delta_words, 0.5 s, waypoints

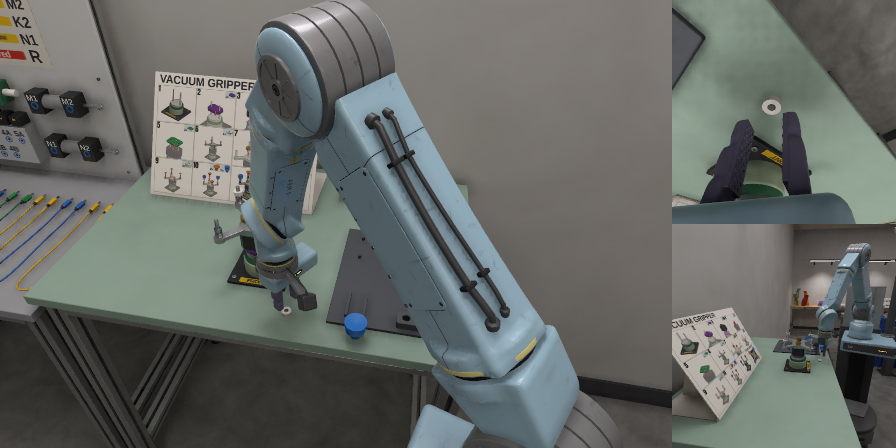R -90 605 533, 0 100 0, -66 0 -75, 28. Base. Camera 651, 1 62 78, 100 -2 0

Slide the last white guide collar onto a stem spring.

R left 1 down 31 away 4 tipaway 0
